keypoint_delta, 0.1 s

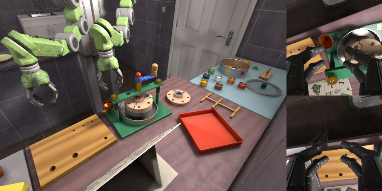R -437 419 523, 0 100 0, 83 0 55, 27, tips 18 -22 147, 18 22 146, -18 22 146, -18 -22 147. L -154 395 620, 4 100 0, 94 -3 35, 43, tips 18 30 146, 18 -29 146, -18 -29 146, -18 29 146. Base. Camera 590, 1 59 80, 100 -1 0

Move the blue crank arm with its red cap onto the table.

R500500500496500497504500502t500500500i500500500m500500500r500500500 L524454501498499509514502504t500498500i500504500m500504500r500496500 B500500500
